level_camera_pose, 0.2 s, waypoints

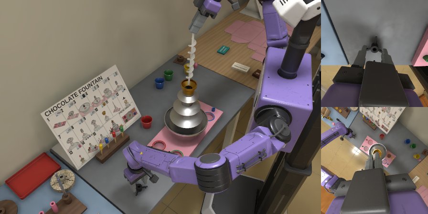R 117 540 936, -43 90 -7, -16 0 99, 7. L -92 1074 633, 0 100 0, 77 0 64, 46. Base. Camera 1116, 0 71 71, 100 0 0
R529635484457590493484500599007 L477768408500600500577500564046 B500500500

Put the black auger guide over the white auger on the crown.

R529645484458590493484500599000 L477772408
